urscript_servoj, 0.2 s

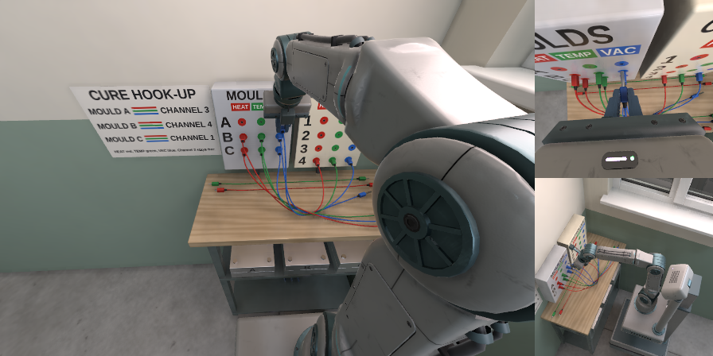R joints 17 -3 27 96 -4 58 12, 534 73 274, 49 0 -87, 0 -100 0, 13. Torso joints 319. Base. Camera 8 146 539, 76 -4 -65, -6 -100 0
servoj([0.3014, -0.0515, 0.4742, 1.6710, -0.0762, 1.0124, 0.2057])
rq_move(225)
set_torso([0.319])
set_base([0.000, 0.000, 0.0000])

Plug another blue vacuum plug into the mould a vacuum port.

servoj([0.3013, -0.0513, 0.4742, 1.6709, -0.0757, 1.0135, 0.2043])
rq_move(255)
